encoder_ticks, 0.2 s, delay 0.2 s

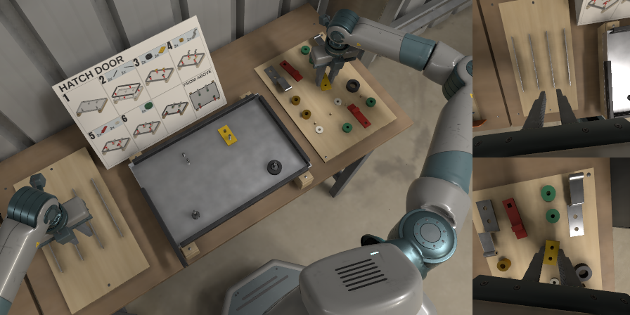R joints 84 63 -90 92 -93 85 -132, 605 -473 13, 0 0 -100, -32 -95 0, 31. L joints 96 65 -86 116 -84 97 -128, 518 369 137, 0 0 -100, 0 -100 0, 26. Torso joints 672. Base. Camera 139 155 1169, 31 -20 -93, -53 -85 0
3003,2765,1026,3093,989,3015,541,31,3141,2783,1064,3368,1093,3147,591,26,672,0,0,2048

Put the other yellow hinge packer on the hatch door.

3048,2726,1051,3163,1011,3079,625,0,3141,2783,1064,3368,1093,3147,591,26,672,0,0,2048
